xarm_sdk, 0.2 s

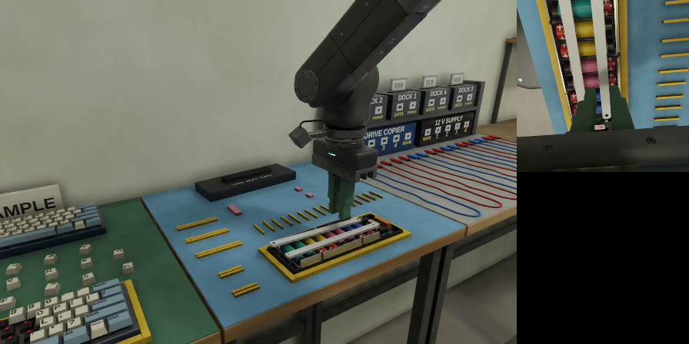R 441 6 59, 0 0 -100, 100 0 0, 15. Base. Camera 17 410 337, 82 -46 -34, -50 -87 -2
arm.set_servo_cartesian([440.8, 6.2, 59.1, -180.0, 0.2, 90.0])
arm.set_gripper_position(117)
base.move(0.0, 0.0, 0.0)

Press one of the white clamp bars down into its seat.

arm.set_servo_cartesian([442.8, 6.4, 58.3, -180.1, 0.2, 90.0])
base.move(0.0, -0.1, 0.0)
